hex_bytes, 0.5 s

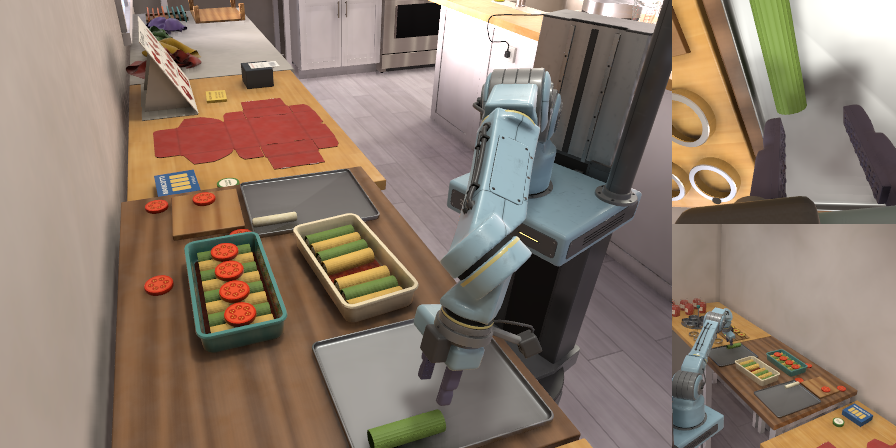R 135 544 449, -18 96 -20, -31 14 94, 40. Camera 616, 0 54 84, 100 0 0

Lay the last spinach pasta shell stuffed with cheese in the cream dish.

7F978A81F7EF824805702
